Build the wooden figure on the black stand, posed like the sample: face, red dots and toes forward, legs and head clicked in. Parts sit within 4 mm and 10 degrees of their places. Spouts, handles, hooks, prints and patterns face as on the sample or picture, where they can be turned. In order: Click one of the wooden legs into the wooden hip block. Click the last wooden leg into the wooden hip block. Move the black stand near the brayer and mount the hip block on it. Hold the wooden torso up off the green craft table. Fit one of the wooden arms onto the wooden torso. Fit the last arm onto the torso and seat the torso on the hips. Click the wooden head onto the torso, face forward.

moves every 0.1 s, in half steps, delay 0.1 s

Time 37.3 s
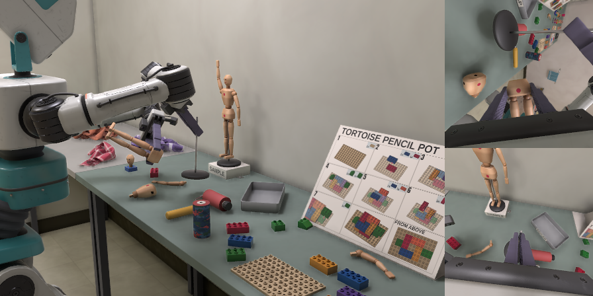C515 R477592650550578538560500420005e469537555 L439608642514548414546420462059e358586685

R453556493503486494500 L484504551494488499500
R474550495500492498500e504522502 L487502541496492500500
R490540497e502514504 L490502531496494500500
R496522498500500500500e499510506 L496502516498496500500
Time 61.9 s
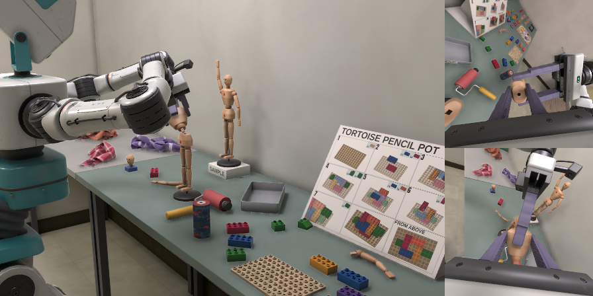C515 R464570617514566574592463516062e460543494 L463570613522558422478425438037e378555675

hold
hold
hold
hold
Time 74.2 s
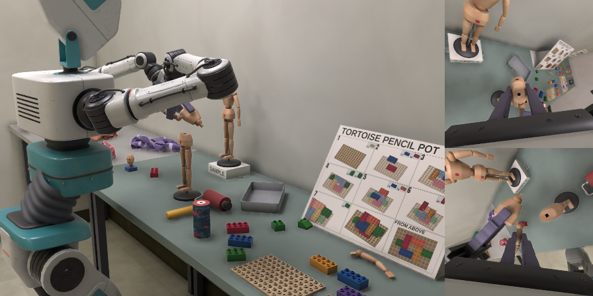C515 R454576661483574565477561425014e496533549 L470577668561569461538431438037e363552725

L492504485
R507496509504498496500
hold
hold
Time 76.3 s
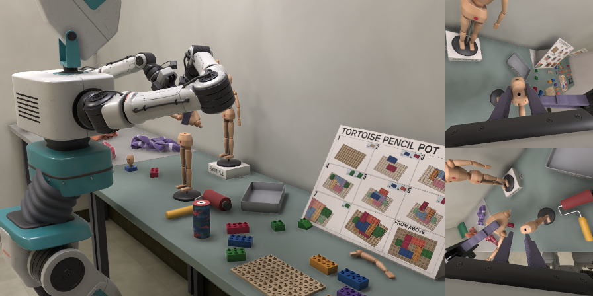C515 R469577642477580555500556417032e494540534 L469578667560569460538431438037e364552725

R564532433489466487500
R564532431490466485500
R562532433490466485500
R562530433490468485500
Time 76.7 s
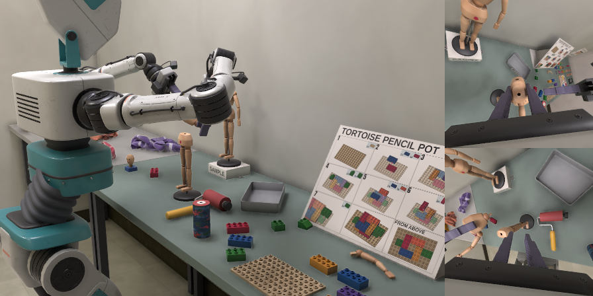C515 R483584627473587542527549417032e492545527 L469578667560569460538431439037e364552725

R564530431488468485500
R564530431488466485500
R564532433489466487500e497500494
R566532433489468487500
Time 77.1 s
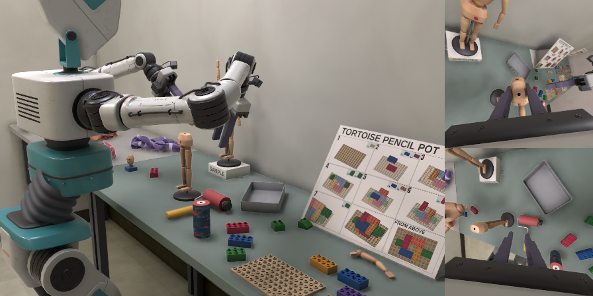C515 R497591612473592528552538423032e491547525 L469578667560569460538431439037e364552725

R566530431490468485500
R564530431490466485500
R566530433490466485500
R568530433490468485500
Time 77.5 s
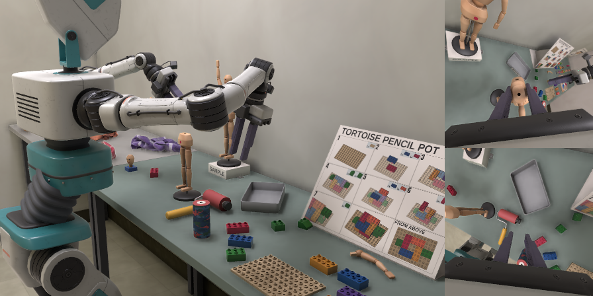C515 R512597596477596514573527437032e491548523 L469578667560569460538431438037e364552725

R568530431488468485500
R566528431488466485500
R566528433489466487500
R568530433489468487500
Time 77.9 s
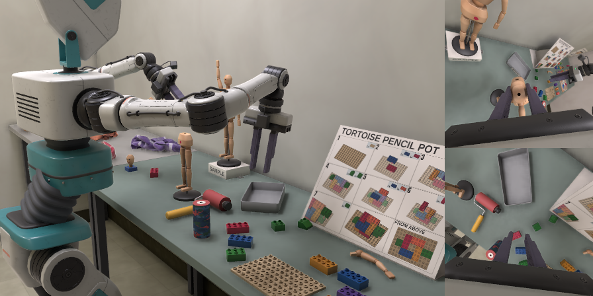C515 R525603583485599503587515453032e490550522 L469578667560569460538431438037e364552725

R568530433490468485500e495502491
R568528433490466485500e495500491
R570528433490466485500e495504491
R570528435490466485500e495506491
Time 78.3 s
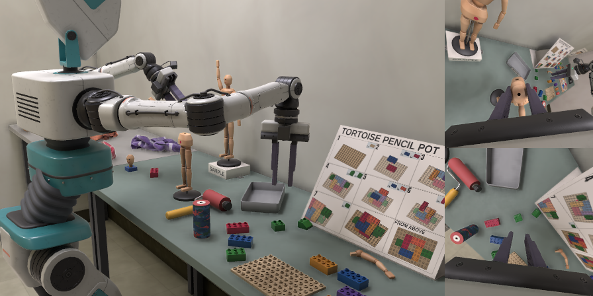C515 R542610566497600492598502479032e490550521 L469578667560569460538431438037e364552725

R568528435490466485500e493506489
R568528435490468485500
R570526435490468485500
R570526435489466487500
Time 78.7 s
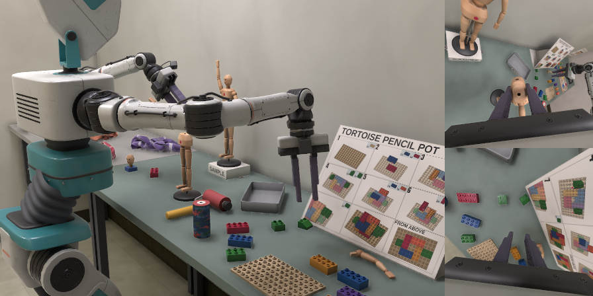C515 R557617552510598485599490504032e489552519 L469578667560569460538431439037e364553725

R570528435489466487500
R570528435490466485500
R569526437490466485500
R567526439492468485500
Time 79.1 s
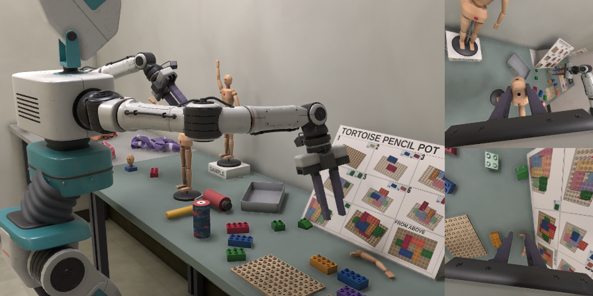C515 R570622539522596482595483527032e488554518 L469578667560569460538431439037e364553725

R565526441492470485500
R560524446491472487500
R544528465493480491500
R528530481497488494500
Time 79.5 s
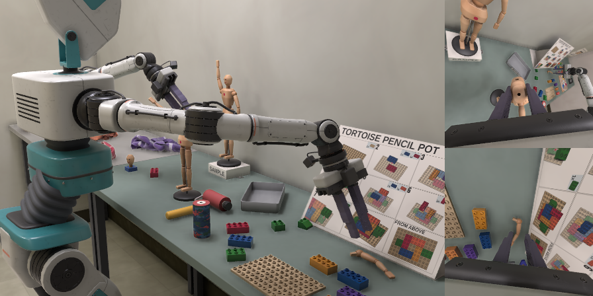C515 R585628526535592482584477549032e489556519 L469578667560569460538431438037e364553725

R515520492
hold
hold
hold
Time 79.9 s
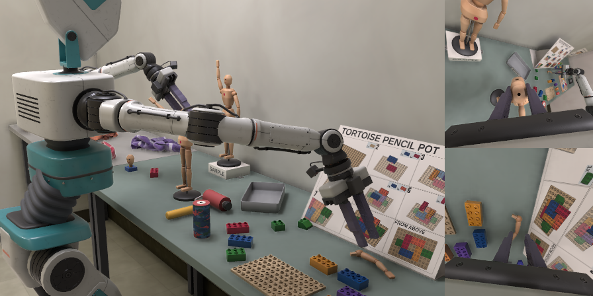C515 R589632523539591483580476554032e490558521 L469578667560569460538431438037e364553725

R502514498
R504528496
R506534497
R507532495
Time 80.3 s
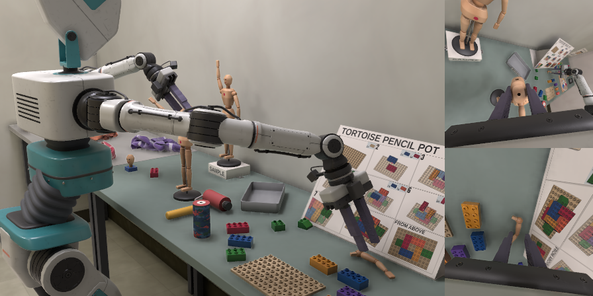C515 R589635523539591483580476554032e490559522 L469578667560569460538431438037e364553725

R506528497
R504522498500500500468
R504518500
R502512498
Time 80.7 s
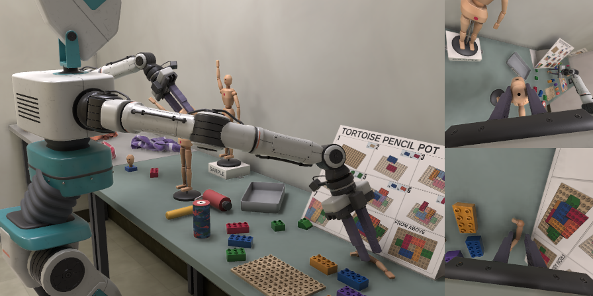C515 R590642522539591483581476554032e492561525 L469578667560569460538431438037e364553725

R502506500
hold
hold
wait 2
R498480504502500500500 L507500493500502502500
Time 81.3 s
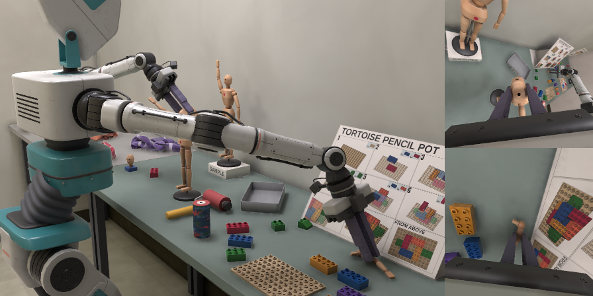C515 R591643522539591483581476554014e492562526 L469578667560569460538431438037e364553725

R492458513504498500500 L512502485500504502500e519492494
R478452538512494499500 L515502478500504502500e523492493
R461458564520490498500 L515502478500504500500e525494491
R451458577524490499500 L517504472500506502500
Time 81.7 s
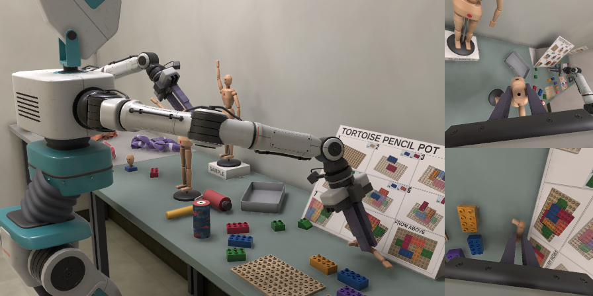C515 R588636526539591488579473555014e490558521 L471578664558570458538431438037e367551724

R448452583524490501500 L521504470500508502500
R448448585522490500500 L524506468500508502500
R446448582520490500500 L524508464500508502500
R447446580520490500500 L524510463500510502500
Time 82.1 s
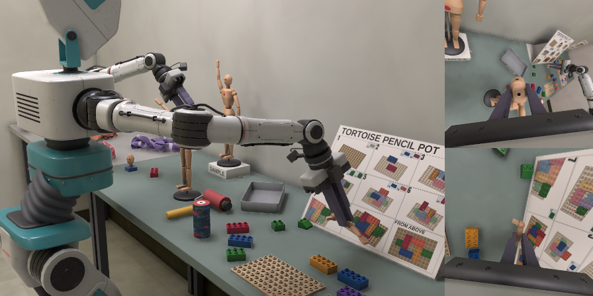C515 R578625543541591506575463555014e482556509 L476579657555571455535432436037e375551721

R447446580518492500500 L527512461500512502500
R446446582516492500500 L527514461500512502500
R448446583516492500500 L527514461502514500500
R447448580516492500500 L526514463502514500500
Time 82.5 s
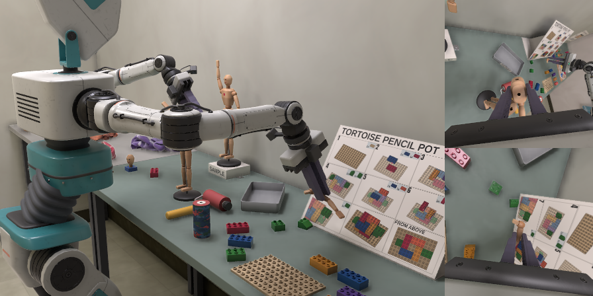C515 R566614561541589520571455555014e477555504 L482582649549572451531433433037e384553716

R447450580516492500500 L524514463500514500500
R446452582516492502500 L524516463500514500500
R446452582516492502500 L524516463502512500500e536502470
R446456584516492500500e507500507 L522516464502512500500e534500470
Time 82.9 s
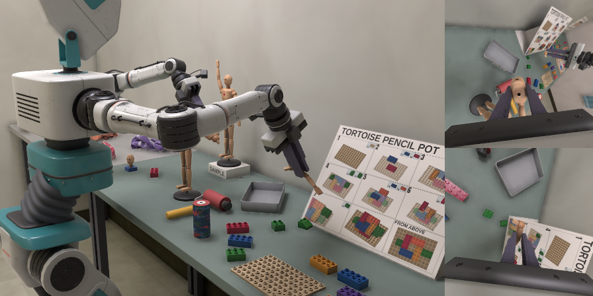C515 R554602579540586533568449553014e476555503 L487586640543572446523433429037e393555710

R446458586516492500500 L520516468502512498500e529504471
R444462586514490500500 L519514474500510498500e527506475
R444464588516490500500 L517510476500510500500
R445470590516492500500 L515510478502508500500
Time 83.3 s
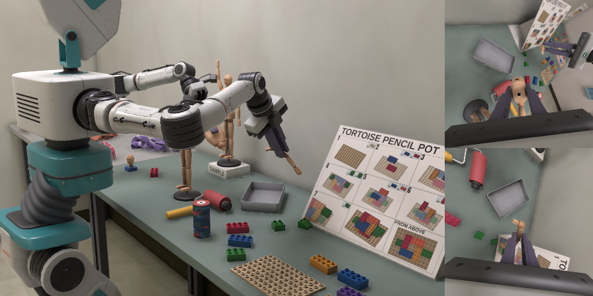C515 R542593598538581544564443551014e478554505 L492589633538573443517434427037e400555703

R445476590516492500500e520490522 L512510479502506498500
R443482592518490500500e520488522 L512510483500506498500e507500495
R443488590518490500500e519490526 L510508487500506500500e514508483
R450498583516490500500e519494526 L505504493
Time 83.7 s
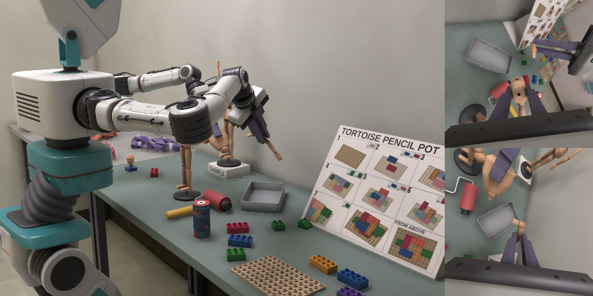C515 R529587618535575557561436547014e482553510 L495591628535573442512435425037e404556698

R456504571514490500500
R457508541510494499500
R460512512
R476508497502498500500
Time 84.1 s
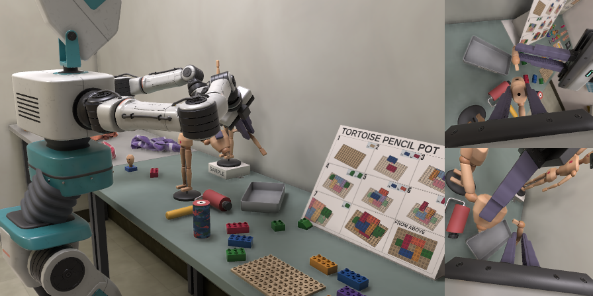C515 R519588633531569566558431544014e486552515 L496592628534574441511435425037e405557697

L500500500
hold
R500500500
hold
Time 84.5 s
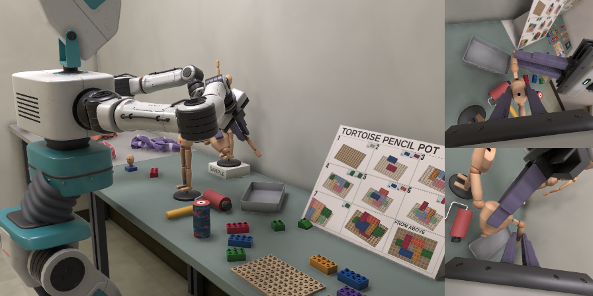C515 R516589633531568567558431544014e485552514 L496592628534574441511435425037e405557697

R498502498500502500500
R494504495
R493504493500502500500
R493502495
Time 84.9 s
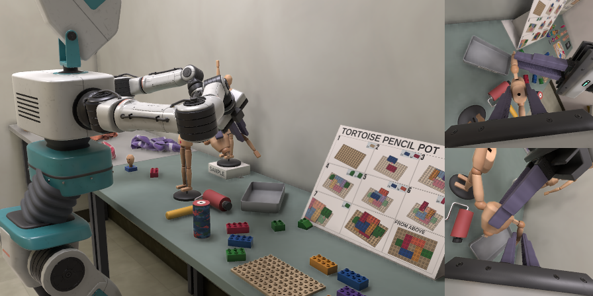C515 R515589632531568566558431543014e485552513 L496592628534574441511435425037e405557697

R492502497
R490504497
R488504497500498500500
hold
